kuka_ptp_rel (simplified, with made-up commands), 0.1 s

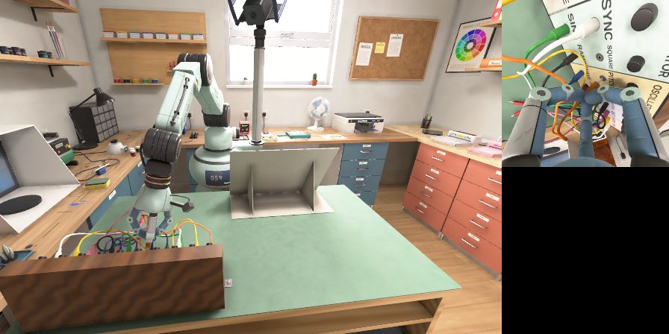R joints 12 47 74 -16 44 45, 628 -187 940, 13 -24 -96, 67 -69 27, 2, tips 0 -9 133, 6 4 130, -8 7 133. Torso joints 307. Base. Camera 1140 12 1339, -92 13 -38, 13 99 1

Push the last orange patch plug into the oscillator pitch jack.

GRIP(0.0)
